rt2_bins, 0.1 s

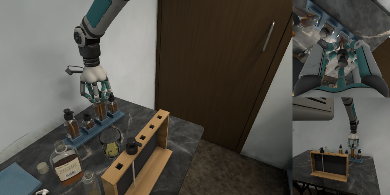R 753 8 148, 0 1 -100, -32 -95 -1, 33, tips 0 -23 146, 24 -7 147, 15 21 148, -14 20 147, -21 -6 145. Base. Camera 221 346 518, 53 -67 -53, -78 -62 0

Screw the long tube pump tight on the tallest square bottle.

0 129 128 132 128 128 128 226 128 128 128 128 128 128 128 128 128 129 127 127 127 128 128 128 128 128
